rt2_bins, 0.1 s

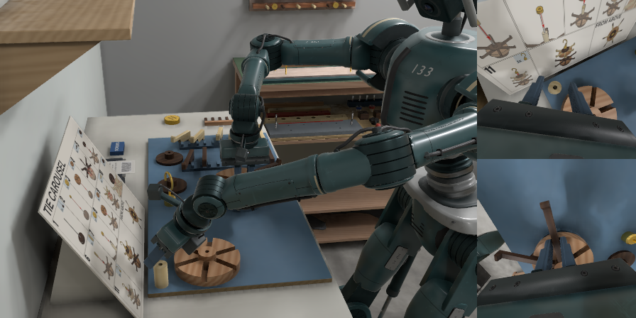R 455 -106 81, 0 -3 -100, 99 -10 0, 16. L 686 132 87, 43 -41 -80, -70 -72 -1, 48. Base. Camera 759 1068 756, -22 -87 -44, -97 24 1

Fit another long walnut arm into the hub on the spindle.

0 128 128 128 128 128 128 195 128 128 128 128 128 128 143 128 128 128
